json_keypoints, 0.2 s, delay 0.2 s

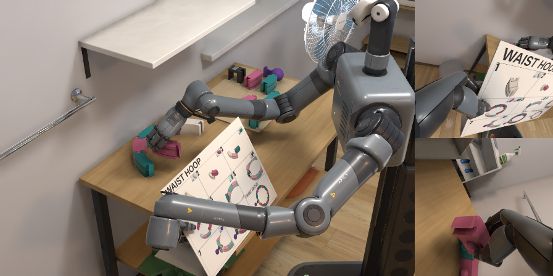R 690 -140 120, 46 -31 -83, 56 83 0, 32, tips 18 22 123, 26 70 125, 6 70 125, -14 64 120. L 581 301 148, -67 -55 -50, -74 44 51, 0, tips 17 -39 124, 24 -52 125, 6 -53 124, -13 -54 121. Camera 510 1409 1205, 1 -82 -57, -100 0 -2
{"right": {"points": [634.8, -102.3, 219.8, 675.5, -161.4, 120.2, 704.4, -118.7, 120.0], "thumb": [17.7, 21.9, 123.3], "index": [25.6, 70.3, 124.9], "middle": [5.6, 69.6, 124.7], "ring": [-14.1, 63.6, 120.2]}, "left": {"points": [661.0, 367.0, 207.7, 573.4, 305.2, 153.0, 588.2, 296.4, 142.8], "thumb": [17.1, -39.2, 123.6], "index": [23.9, -52.0, 125.4], "middle": [5.6, -53.3, 124.0], "ring": [-13.2, -53.7, 120.6]}}

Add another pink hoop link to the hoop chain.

{"right": {"points": [646.2, -65.4, 198.8, 697.8, -119.6, 103.2, 717.8, -88.4, 103.5], "thumb": [21.2, 54.7, 111.5], "index": [23.6, 49.4, 118.7], "middle": [5.6, 59.4, 121.3], "ring": [-14.1, 61.2, 119.4]}, "left": {"points": [660.7, 366.9, 208.4, 573.0, 305.2, 153.6, 587.8, 296.5, 143.4], "thumb": [23.4, -71.4, 107.6], "index": [21.9, -30.0, 115.0], "middle": [5.6, -46.3, 120.8], "ring": [-13.2, -49.5, 118.6]}}
